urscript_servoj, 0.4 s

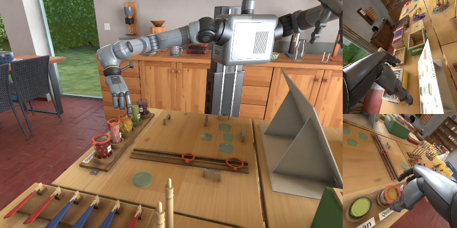R joints -43 67 45 95 99 -63 -37, 336 -662 122, 0 0 -100, 98 17 0, 45, tips 17 4 124, 27 88 125, 6 43 75, -13 40 67. L joints 102 41 -63 79 -108 89 -121, 588 -44 384, 0 0 -100, -100 0 0, 96, tips 17 13 122, 29 -106 123, 6 -107 125, -18 -107 121. Torso joints 661. Base. Camera 1136 -672 458, -88 22 -41, 25 97 0
servoj([-0.7566, 1.1630, 0.7797, 1.6649, 1.7209, -1.0975, -0.6482]) # right
rq_move(137) # right
set_thumb([0.017, 0.004, 0.124]) # right
set_index([0.027, 0.088, 0.125]) # right
set_middle([0.006, 0.043, 0.075]) # right
set_ring([-0.013, 0.040, 0.067]) # right
servoj([1.7760, 0.7083, -1.1025, 1.3797, -1.8839, 1.5573, -2.1139]) # left
rq_move(0) # left
set_thumb([0.017, 0.013, 0.122]) # left
set_index([0.029, -0.106, 0.123]) # left
set_middle([0.006, -0.107, 0.125]) # left
set_ring([-0.018, -0.107, 0.121]) # left
set_torso([0.661])
set_base([0.000, 0.000, 0.0000])

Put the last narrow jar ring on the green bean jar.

servoj([-0.7384, 1.2534, 0.6817, 1.7999, 1.6271, -0.9735, -0.3775]) # right
rq_move(136) # right
set_middle([0.006, 0.043, 0.074]) # right
servoj([1.7761, 0.7070, -1.1029, 1.3785, -1.8843, 1.5571, -2.1139]) # left
set_base([0.000, 0.000, 0.0003])
